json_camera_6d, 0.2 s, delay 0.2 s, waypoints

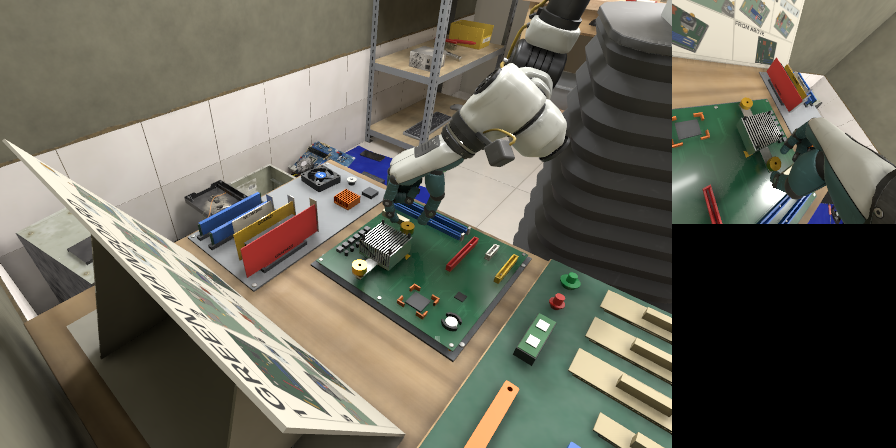R 118 -12 651, 0 78 63, -99 -8 10, 16, tips 15 25 124, 15 69 125, 6 43 74, -10 39 64, -22 39 59. Base. Camera 441, 1 -78 -62
{"arm": {"position": [0.118, -0.012, 0.651], "rotation": [-0.126, 0.625, -0.771, -0.992, -0.079, 0.098], "gripper": 0.016, "thumb": [0.015, 0.025, 0.124], "index": [0.015, 0.069, 0.125], "middle": [0.006, 0.043, 0.074], "ring": [-0.010, 0.039, 0.064], "little": [-0.022, 0.039, 0.059]}, "base": [0.000, 0.000, 0.000]}

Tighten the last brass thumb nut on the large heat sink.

{"arm": {"position": [0.118, -0.013, 0.651], "rotation": [0.675, 0.469, -0.570, -0.738, 0.422, -0.527], "gripper": 0.017, "thumb": [0.016, 0.025, 0.124], "index": [0.015, 0.070, 0.126], "middle": [0.007, 0.043, 0.073], "ring": [-0.010, 0.039, 0.065], "little": [-0.021, 0.039, 0.060]}, "base": [0.000, 0.000, 0.000]}
